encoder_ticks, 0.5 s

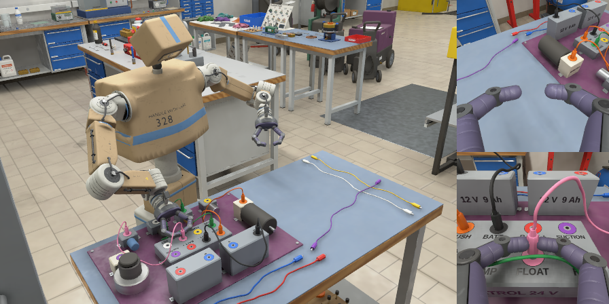R joints 60 38 -110 119 -64 -114 -88, 416 -302 61, 93 -24 -29, -26 -96 -4, 6, tips 0 -12 129, 0 11 131. L joints 26 53 -15 132 -59 -19 173, 425 185 198, 60 -63 -49, -72 -69 0, 26, tips 0 22 130, 0 -21 130. Torso joints 495. Base. Camera 1268 -1038 906, -59 68 -44, 77 64 -4
2729,2484,792,3400,1323,752,1044,6,0,-12,129,0,11,131,2339,2651,1873,3553,1379,1829,4012,26,0,22,130,0,-21,130,495,0,0,2048

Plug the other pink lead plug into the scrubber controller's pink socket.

2779,2447,677,3382,1422,733,1046,0,0,11,111,0,-24,98,2339,2650,1873,3553,1380,1829,4010,26,0,22,130,0,-21,130,496,0,0,2048
